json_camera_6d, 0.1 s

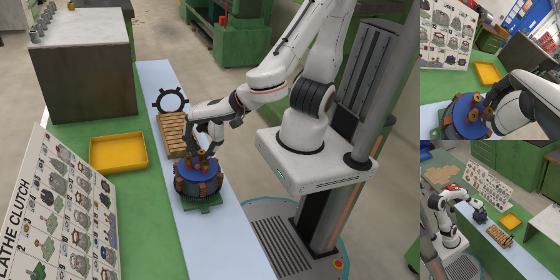R -24 34 843, -11 79 61, -86 -38 34, 16, tips 22 48 176, 33 84 177, 9 87 178, -14 57 90, -30 56 81. Base. Camera 1498, 4 -81 -59
{"arm": {"position": [-0.024, 0.034, 0.843], "rotation": [-0.493, 0.489, -0.720, -0.864, -0.377, 0.335], "gripper": 0.016, "thumb": [0.022, 0.048, 0.176], "index": [0.033, 0.084, 0.177], "middle": [0.009, 0.087, 0.178], "ring": [-0.014, 0.057, 0.090], "little": [-0.030, 0.056, 0.081]}, "base": [0.000, 0.000, 0.000]}

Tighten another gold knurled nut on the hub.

{"arm": {"position": [-0.026, 0.035, 0.843], "rotation": [-0.643, 0.423, -0.639, -0.759, -0.462, 0.458], "gripper": 0.001, "thumb": [0.022, 0.059, 0.173], "index": [0.032, 0.082, 0.177], "middle": [0.009, 0.080, 0.175], "ring": [-0.014, 0.058, 0.088], "little": [-0.030, 0.057, 0.079]}, "base": [0.000, 0.000, 0.000]}
